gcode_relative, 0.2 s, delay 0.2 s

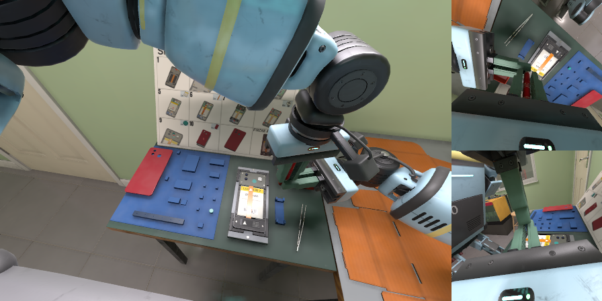R 441 -87 111, -32 95 0, 95 32 0, 7. L 440 -82 137, 1 1 -100, -32 95 1, 17. Base. Head 9 49. Camera 223 12 438, 65 10 -75, 15 -99 0

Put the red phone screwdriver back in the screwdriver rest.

T1 G91 G1 X0.0 Y0.0 Z0.0 A0.0 B0.0 C0.0 S0.0
T2 G91 G1 X-7.2 Y-2.1 Z5.3 A0.0 B0.0 C0.0 S17.0
